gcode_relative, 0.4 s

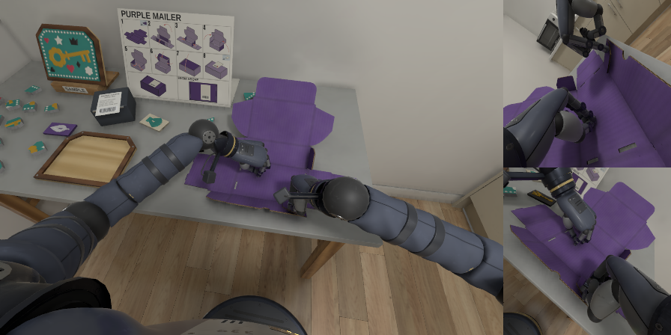R 406 -36 56, -13 15 -98, 96 26 -9, 0, tips 21 44 81, 17 47 124, 6 44 75, -10 40 66, -23 39 60. L 522 71 18, 22 -13 -97, -9 98 -16, 0, tips 14 -41 122, 24 -47 125, 6 -50 125, -10 -41 60, -22 -40 55. Base. Camera 119 14 602, 58 11 -81, 19 -98 0

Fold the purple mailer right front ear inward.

T1 G91 G1 X11.1 Y-6.5 Z7.4 A0.3 B-1.8 C0.0 S0.0
T1 M100 (index) -0.7 0.9 0.4
T2 G91 G1 X0.0 Y0.0 Z0.0 A0.0 B0.0 C0.0 S0.5
